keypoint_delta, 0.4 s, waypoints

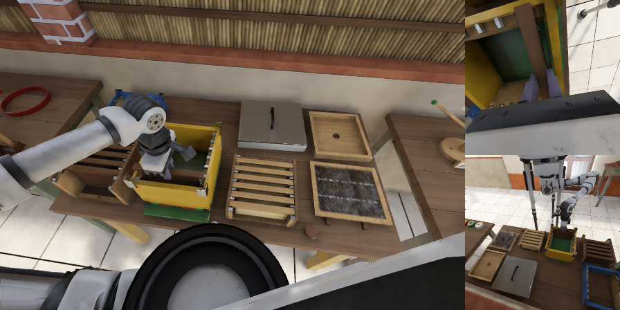R -182 508 305, -4 100 1, -13 0 -99, 20. Base. Head -15 54. Camera 709, 0 81 58, 100 0 0

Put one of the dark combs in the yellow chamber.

R501521499497500482502499520 B500500500
